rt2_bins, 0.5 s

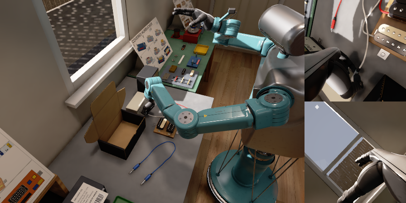R 523 62 1296, 53 84 12, 83 -54 16, 96, tips 15 -12 123, 21 106 124, 4 106 125. L 640 238 812, 33 54 -78, -3 83 56, 1, tips 18 -34 106, 18 -57 108, 7 -44 66. Base. Camera 230 875 1619, 35 -64 -69, -88 -47 -2

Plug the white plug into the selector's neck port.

0 128 128 128 128 128 128 0 128 128 128 128 128 128 128 128 128 129 129 128 128 128 128 255 128 128 128 128 128 128 128 128 128 128 128 128
